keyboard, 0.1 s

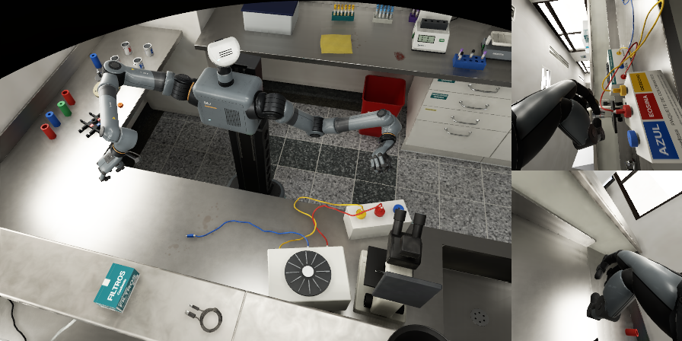R -687 1225 871, -23 96 19, -79 -7 -60, 15, tips 17 24 108, 26 68 109, 6 44 75, -13 40 67. L 462 1297 873, 23 47 -85, 86 31 41, 0, tips 18 -33 108, 25 -54 109, 6 -44 75, -13 -40 67. Base. Camera 1520, -5 82 57, 100 7 0

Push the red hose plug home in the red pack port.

L> d9 f19 s3 q4 l1 thumb 0 -1 0
